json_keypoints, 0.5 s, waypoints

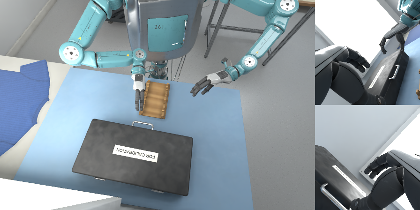R 455 -194 1029, 62 -14 -77, 75 -16 64, 61, tips 15 9 124, 21 85 125, 4 85 125. L 467 71 1078, 16 -57 -81, -21 78 -59, 70, tips 15 -5 124, 21 -89 125, 4 -89 126. Base. Camera 802 -209 1683, -45 12 -89, 20 98 3
{"right": {"points": [379.9, -176.7, 1121.6, 424.1, -187.5, 1003.4, 485.3, -200.1, 1055.3], "thumb": [14.9, 8.9, 124.4], "index": [21.4, 85.1, 125.5], "middle": [4.4, 85.2, 125.3]}, "left": {"points": [448.2, 139.1, 1175.4, 457.6, 106.0, 1052.0, 476.7, 36.1, 1104.7], "thumb": [14.9, -4.6, 124.2], "index": [21.4, -89.2, 125.5], "middle": [4.3, -89.2, 125.5]}, "base": [0.0, 0.0, 0.000]}

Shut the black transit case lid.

{"right": {"points": [379.8, -195.6, 1163.5, 408.1, -199.8, 1037.9, 485.0, -208.4, 1090.4], "thumb": [14.9, 2.4, 124.4], "index": [21.4, 91.9, 125.5], "middle": [4.4, 91.9, 125.3]}, "left": {"points": [448.3, 138.9, 1175.3, 457.6, 105.9, 1051.9, 476.8, 36.0, 1104.5], "thumb": [14.8, -4.0, 124.3], "index": [21.4, -89.4, 125.5], "middle": [4.3, -89.4, 125.5]}, "base": [-0.2, -0.5, 0.000]}
